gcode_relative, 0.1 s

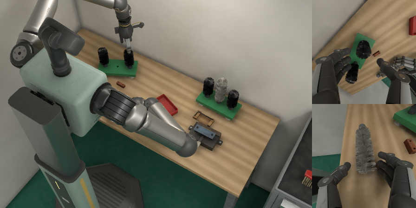R 300 34 38, 1 77 -64, 100 -1 -1, 67, tips 0 -43 145, 23 42 147, 0 42 147, -23 42 147. L 568 112 213, 1 0 -100, -69 -72 -1, 64, tips 0 42 145, 23 -40 146, 0 -41 147, -23 -40 146. Base. Camera -534 -845 1696, 47 34 -81, 55 -83 -3

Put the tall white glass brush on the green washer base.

T1 G91 G1 X0.0 Y0.0 Z0.0 A0.0 B0.0 C0.0 S67.1
T2 G91 G1 X0.0 Y0.0 Z0.0 A0.0 B0.0 C0.0 S64.2
